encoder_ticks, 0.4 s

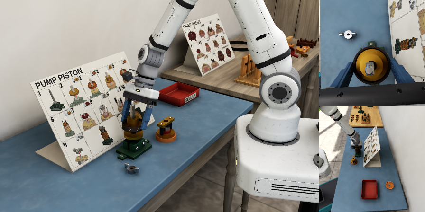R joints 9 23 127 51 31 63, 507 22 107, 19 38 -91, 90 -44 1, 74. Torso joints 490. Base. Camera 259 999 647, 15 -89 -43, -99 -17 0
2148,2313,3494,2625,2406,2764,74,490,0,0,2048

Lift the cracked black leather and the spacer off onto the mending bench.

2149,2213,3464,2496,2499,2921,63,490,0,0,2048
